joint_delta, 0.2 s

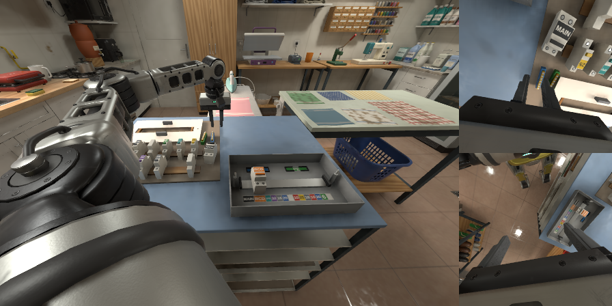R joints 159 17 -106 85 -26 104 -114, 279 -42 443, 0 0 -100, 0 100 0, 110. L joints 97 77 -93 81 87 -92 55, 438 522 123, 6 7 -100, -78 63 0, 26. Torso joints 453. Base. Head 48 39. Camera 97 64 427, 52 58 -63, 74 -67 0

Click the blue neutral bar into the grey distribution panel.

R500499500498501502499500 L483451484320535508371500 T499 B500500500 E500500
